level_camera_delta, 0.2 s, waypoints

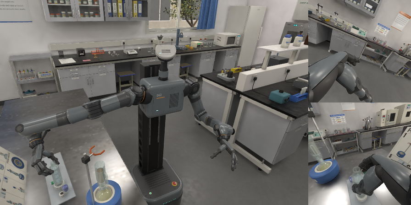R -489 739 686, 67 74 -6, -9 0 -100, 42, tips 17 18 124, 26 77 125, 6 76 125, -13 40 67. L 404 768 775, -56 51 -65, -75 1 66, 96, tips 17 13 122, 29 -106 123, 6 -107 125, -18 -107 121. Base. Camera 887, 1 46 89, 100 -3 0

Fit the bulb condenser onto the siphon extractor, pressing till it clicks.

R501500500500500500482t500503500i500495500m500495500r500500500 L500500500
